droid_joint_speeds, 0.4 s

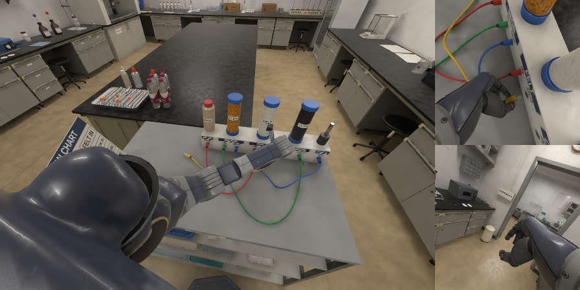R joints 81 15 -49 124 -62 -108 64, 198 -541 261, -11 -53 -84, -56 -66 50, 15, tips 15 26 124, 15 69 126, 7 43 74, -10 40 66, -22 39 59. L joints 7 47 -38 49 3 -81 163, 668 193 46, 69 -13 -71, 44 -70 56, 3, tips 17 -34 124, 16 -59 125, 7 -45 63, -10 -44 56, -22 -42 51. Torso joints 750. Base. Head 39 46. Camera 96 50 693, 54 44 -72, 63 -78 0

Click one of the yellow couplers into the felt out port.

[0.00, 0.00, 0.00, 0.00, 0.00, 0.00, 0.00, 0.84, 0.000, 0.000, 0.000, 0.000, 0.000, 0.000, 0.000, 0.000, 0.000, 0.000, 0.000, 0.000, 0.000, 0.000, 0.000, 0.00, 0.03, 0.00, -0.06, 0.00, 0.06, -0.03, 1.00, 0.000, 0.000, 0.000, 0.000, 0.000, 0.000, 0.000, 0.000, 0.000, 0.000, 0.000, 0.000, 0.000, 0.000, 0.000, 0.000, 0.000, 0.000, 0.000, 0.00, 0.00]
